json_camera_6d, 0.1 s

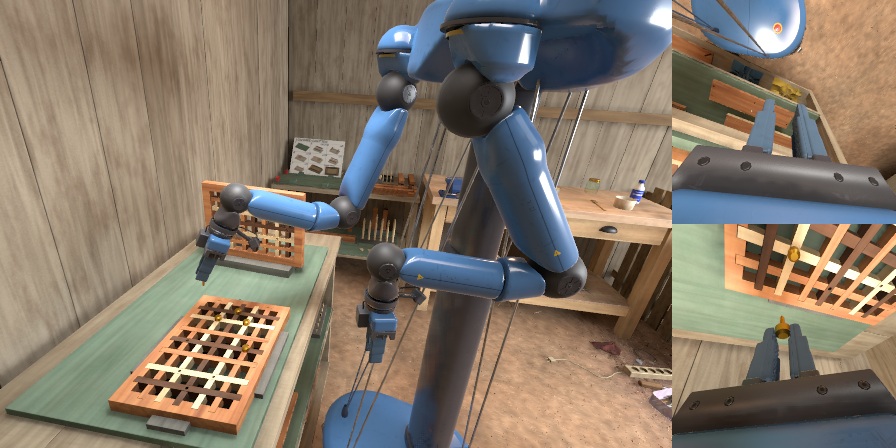R -347 129 860, -46 86 23, 35 41 -84, 17. L 83 279 724, -6 92 39, 11 39 -91, 24. Base. Camera 1472, 6 -92 -38
{"right": {"position": [-0.347, 0.129, 0.860], "rotation": [0.816, 0.308, 0.489, 0.350, 0.411, -0.842], "gripper": 0.017}, "left": {"position": [0.083, 0.279, 0.724], "rotation": [0.992, 0.012, 0.129, 0.114, 0.390, -0.914], "gripper": 0.024}, "base": [0.000, 0.000, 0.000]}

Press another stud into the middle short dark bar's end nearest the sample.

{"right": {"position": [-0.357, 0.174, 0.835], "rotation": [0.831, 0.275, 0.484, 0.360, 0.399, -0.844], "gripper": 0.000}, "left": {"position": [0.083, 0.279, 0.724], "rotation": [0.992, 0.012, 0.129, 0.114, 0.391, -0.913], "gripper": 0.024}, "base": [0.000, 0.000, 0.000]}
